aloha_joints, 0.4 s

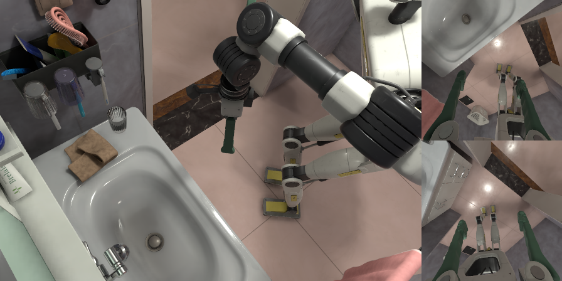R joints 170 14 -112 92 -84 52 160, 506 -136 426, -7 0 -100, 0 -100 0, 124. L joints 170 31 -127 98 -84 47 143, 519 311 365, -14 0 -99, 0 -100 0, 124. Torso joints 428. Camera 623 784 1138, -7 -48 -88, -98 -12 14
[2.960, 0.539, -2.224, 1.705, -1.464, 0.812, 2.492, 1.00, 2.962, 0.250, -1.959, 1.612, -1.461, 0.903, 2.797, 1.00, 0.428]

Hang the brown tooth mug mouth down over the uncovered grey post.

[2.854, 0.509, -2.195, 1.667, -1.388, 0.730, 2.547, 0.68, 2.960, 0.248, -1.960, 1.610, -1.461, 0.903, 2.795, 1.00, 0.427]
